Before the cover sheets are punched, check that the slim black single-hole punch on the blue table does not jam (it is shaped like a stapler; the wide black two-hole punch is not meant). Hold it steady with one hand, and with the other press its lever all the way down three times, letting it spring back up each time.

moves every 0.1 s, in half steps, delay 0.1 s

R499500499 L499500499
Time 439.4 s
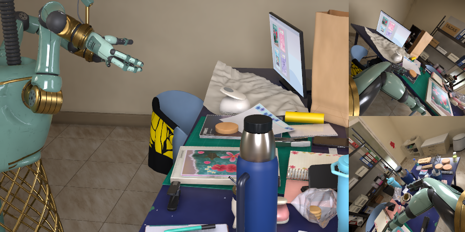C520 R474587600586530540527540412080t513490603i518589604m503590605e412573654 L448636757554527420423477440081t513510603i518411604m503411605e360594763

R507500501504500499500 L501500496501500499500
R521500507511498494500e524504504 L504500493506502497500
R536502512520498488500e541508504 L510502487508502494500
R545502516525498486500e548512505 L512504481510504493500
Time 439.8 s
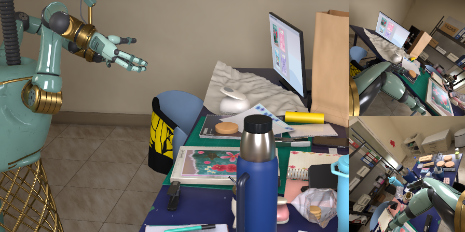C520 R478587602587522543530546416080t513490603i518589604m503590605e417574655 L449636755554529421422481440081t513510603i518411604m503411605e360595763

R553504521532496484500e550514504 L512504479513504493500
R555504523538496481500e540512499 L514504477514504491500
R557506525544498481500 L512504476514506491500
R557508525549498481500 L510504473515506490500
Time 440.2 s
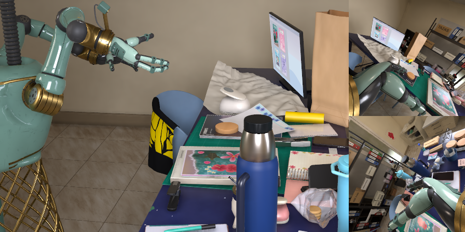C520 R490587607588502548538560429080t513490603i518589604m503590605e424576655 L452637752553533422420490441081t513510603i518411604m503411605e361598765

R554510522551500482500 L508504472515506490500
R553512521552500484500 L510506473513506490500
R548514519555502484500 L508506472513504490500
R545516516558504487500 L505506472515504490500
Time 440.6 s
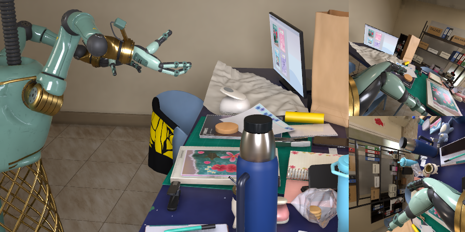C520 R504589612585468541548579461080t513490603i518589604m503590605e429577652 L455638745552538424417504445081t513510603i518411604m503411605e361606769

R540518514558504489500 L504508470514506491500
R535522509556504491500 L504508470513506490500
R533526507559506491500 L501504473513506490500
R531528505561508492500 L501504473514506491500
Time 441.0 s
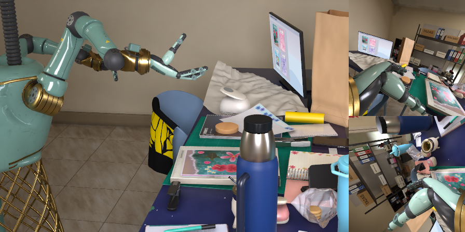C520 R512592614583450523553584491080t513490603i518589604m503590605e432578650 L456640740552542426415514448081t513510603i518411604m503411605e361616772

R528532502559508494500 L502506469515506490500
R524534498561510495500 L501506470514504489500
R520538497562510496500 L500506472513504490500
R517542497562512496500 L500506469513506490500
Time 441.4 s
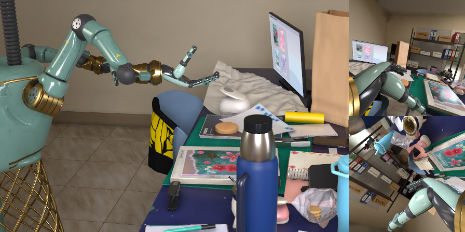C520 R519600613581442487559575530080t513490603i518589604m503590605e436580647 L457642734553547429415527454081t513510603i518411604m503411605e362628773

R516544496561514498500 L498506470514506489500
R511548494562514499500 L497508472515506490500
R507550496562514499500e514506483 L498508470514506491500
R503554497562516499500e514508483 L497506469514504491500
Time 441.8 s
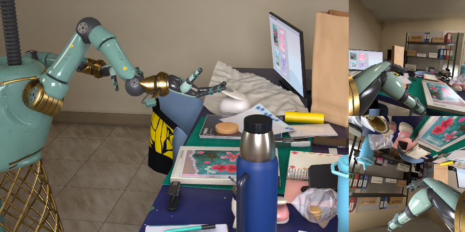C520 R522612610576456453565554554080t513490603i518589604m503590605e440581644 L457643727553550432416538462081t513510603i518411604m503411605e365633773

R497558497562518499500e513510487 L497506472514504491500
R494560497562520502500e514510489 L495508473513506490500
R492560500562522502500e514508491 L495508473513506490500
R486562503562524502500e514510491 L494508472514506491500
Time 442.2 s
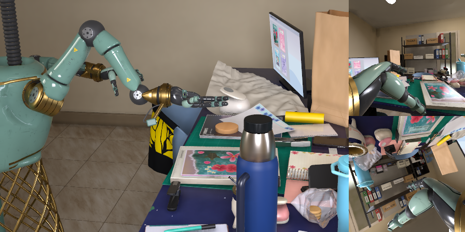C520 R521626609567485427574525562080t513490603i518589604m503590605e442583641 L457645721555553436417547469081t513510603i518411604m503411605e367637772

R482566507561526503500e511510491 L495506473514504491500
R479566510561526503500e513510493 L494506472513504490500
R473568513561528503500e511510494 L494508472515506490500
R468568516559530505500 L494508472515506490500
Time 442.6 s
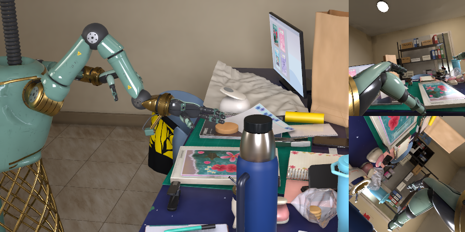C520 R517642611550523417586499551080t513490603i518589604m503590605e444585639 L457647715556557440420556478081t513510603i518411604m503411605e370640770

R465570522558532506500 L493508473514506491500
R462572525555534506500 L493508473514506491500
R459572527552534506500 L494508475514504491500
R459570530550532506500e518518487 L494508475513504490500
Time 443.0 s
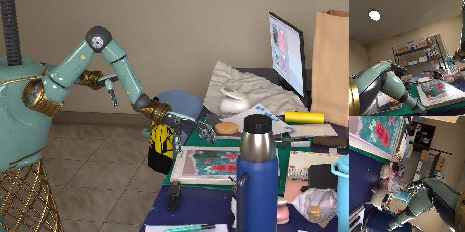C520 R508659616528559424596486524080t513490603i518589604m503590605e447587638 L456648710558559444424563487081t513510603i518411604m503411605e373643769

R461566529544530507500 L493508473513506490500
R462558527538528507500 L494508472514506491500
R465550524531524508500 L494508475514506491500
R469542523527520507500 L493508479511504491500
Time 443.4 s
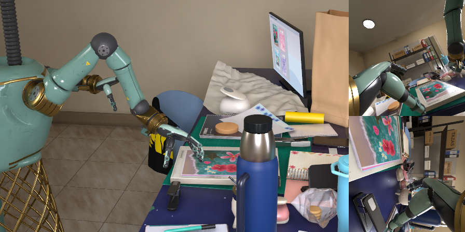C520 R500673623510580441599488499080t513490603i518589604m503590605e450591636 L455650704560560448428569497081t513510603i518411604m503411605e375645767

R475534520521516504500 L493506482508504494500
R479526516516514504500 L494504486507502496500
R486516509509508503500 L497502492506502497500
R493506504504502501500 L497500497
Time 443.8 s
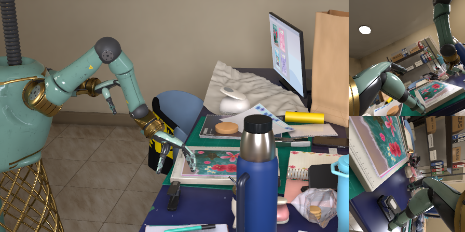C520 R496680627502587450599491488080t513490603i518589604m503590605e452593635 L455651701561561450430572503081t513510603i518411604m503411605e377647766

hold
hold
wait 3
R496498499 L494500500
hold
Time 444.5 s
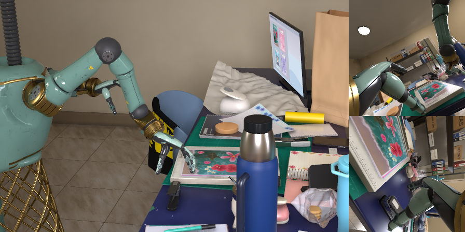C520 R496680627501587451599492488080t513490603i518589604m503590605e452593635 L455651701561561450430572503081t513510603i518411604m503411605e377646766

hold
hold
R497524494t500504501i500495501m500495500
R496550487t500512501i500488501m500488500
R497552486t500508501i500494501m500488500
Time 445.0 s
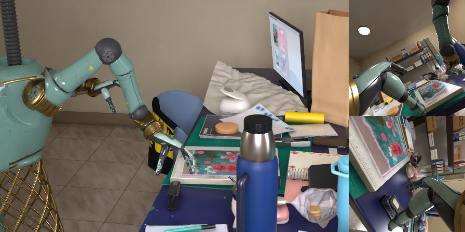C520 R496682626502587451599491488080t513491604i518587605m503588605e453595635 L454651701561561450430572503081t513510603i518411604m503411605e377646766

R498540487t500505500i500496500m500495500
R496522493t499500500i500501500
Rt500511501i500492501m500497500
Rt500503500i500498500m500498500
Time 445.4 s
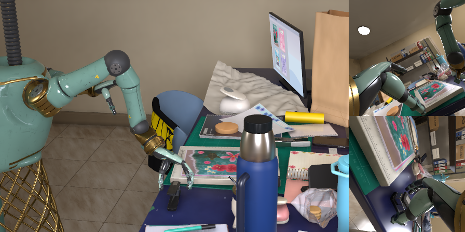C520 R496691624501587451599492488067t512499605i518579606m503579605e457602634 L455651700561561450430572503081t513510603i518411604m503411605e377646766

Rt501511500i500494500m500496500
R497500500t500498499i500502499m500497500
R499510499t500502499i500498499m500495500
R497518497500498500500t500502500i500497500m500495500
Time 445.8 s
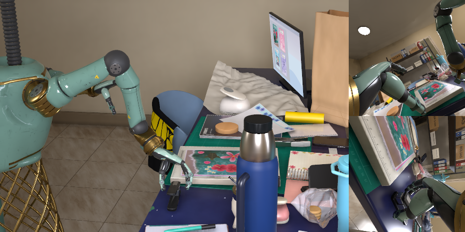C520 R495691624502587451599491488056t513506605i518575606m504574605e458603634 L455651701561561450430572503081t513510603i518411604m503411605e377646766

R496514499500496500500t500504500i500495500m500495500
Rt500505500i500495500m500495500
Ri500496500m500495500
Rt500504500i500495500m500495500 L496500501
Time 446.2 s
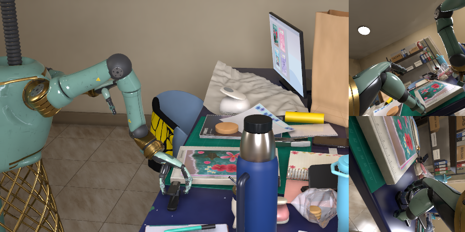C520 R495694623502587451599492490045t513511605i518570605m504568605e458604634 L455651701561561450430572503081t513510603i518411604m503411605e377646766

Rt500504500i500495500m500495500
Rt500504500i500495500m500495500
Rt500504500i500495500m500495500
Rt500504500i500495500m500495500
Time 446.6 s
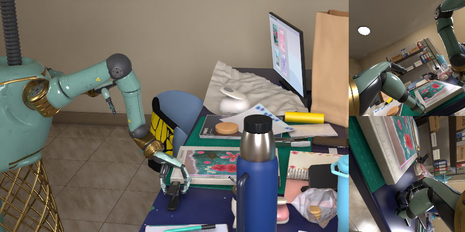C520 R495694623502587451599492490035t513515605i518564605m504561605e458604634 L455651701561561450430572503081t513510603i518411604m503411605e377646766

Rt500504500i500495500m500495500
Rt500504500i500494500m500495500
Rt500504500i500494500m500495500
Rt500505500i500494500m500495500
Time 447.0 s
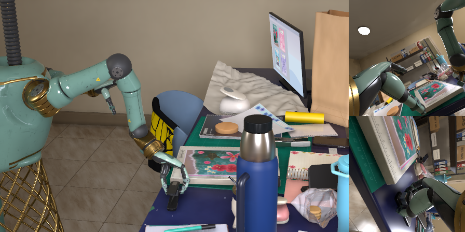C520 R495694623502587451599492490024t513519605i518557606m504556606e458604634 L455651701561561450430572503081t513510603i518411604m503411605e377646766

Rt499500500m500499500
Rt501510498i500494498m500497498
Rt502520494i500488496m500494497
Rt503528489i499484493m500491496
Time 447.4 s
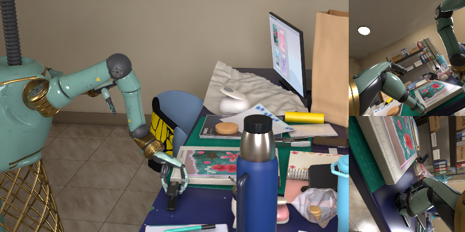C520 R495693623502587451599492490021t513520605i518554606m504554606e458604634 L455651701561561450430572503081t513510603i518411604m503411605e377646766

Rt503526490
Ri499484494m500489496
R499500499t503524491 Lt500498501i500502501m500502500
R497486500503504503500 L497502492504502496500t500495501i500505501m500505500
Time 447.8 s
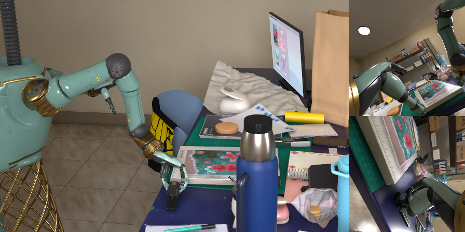C520 R495693624502587451599492490015t512525604i517551604m503553606e458604634 L454651701561561450430572503081t513510603i518411604m503411605e377646766

R496466504509508508500 L494506480510504493500t500496501m500505500
R492448517513512513500t502519493i500490496m501491496e473452496 L491510469515504490500t500495500i500505500m500505500
R485438536517516514500t502519494i500490497m501492496e467448502 L488512463518506487500t500491501i500504501m500502500
R477442555520518517500t502521493i500489496m501491496 L488514461522508486500t500498500i500501500m500502500e521518481
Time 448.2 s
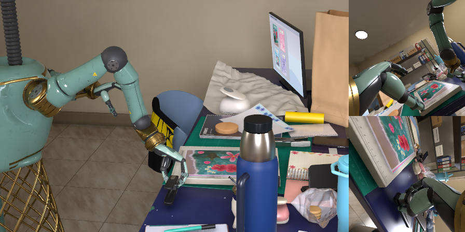C520 R494685626493591458598500482015t513524604i517551604m503553605e453594633 L454653696564562454435575511074t513504604i518418605m503417605e380649764

R473452571521518518500t502524491i500487495m500490495 L490516456524510484500
R471464578523518520500t502525490 L491518452525510483500
R469474581524520521500i500486495 L491520452525508483500m500501500
R466480581523520522500 L491520452527508484500
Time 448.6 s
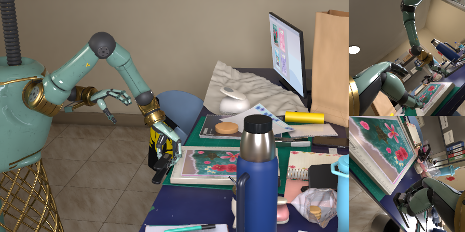C520 R488676642476594476594517470015t513524604i517551605m503552605e448589634 L452657686568561461446579530072t513503605i518418605m504418605e385652759

R464484582523520522500 L491518452527510484500
R464486582524520521500 L492520453524510484500
R464486582524520521500 L492522456524510484500
R467488577523518520500 L494520460524508484500
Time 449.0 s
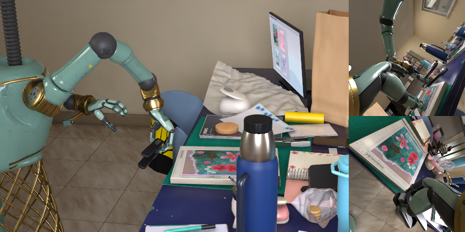C520 R482673659461592495586535462015t513524604i517551605m503552605e449590635 L452661677573560467457578546072t513503605i518418605m504418605e390653754

R470490571520516517500 L497518463521508487500e519506474
R475492557516514515500 L497516469515506490500
R479494544513512513500 L495512479513504493500
R486496526507508507500 L497506489507504496500
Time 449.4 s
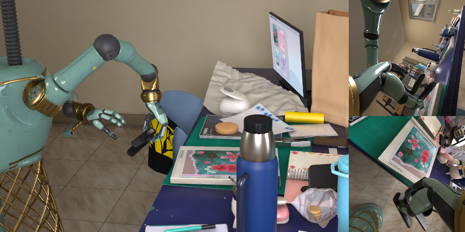C520 R475670675449585514575552459015t513524604i517551605m503552605e451592639 L451665668578557472468573561072t513503605i518418605m504418605e395655748

hold
R496500501503500500500 L497500500500500500500
hold
R496498499500500500500
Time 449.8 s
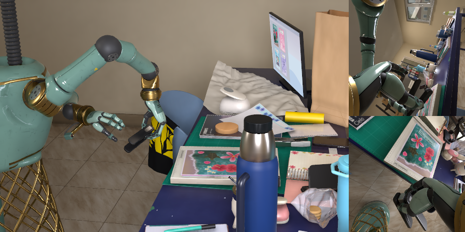C520 R474670678448583518573555459015t513524604i517551605m503552605e452592638 L452666667578556473470572563072t513503605i518418605m504418605e395655748

Rt501524490m501489495
R497500500
L507506498497500500500
L521516493494500500500t500498500i500502500m500503500
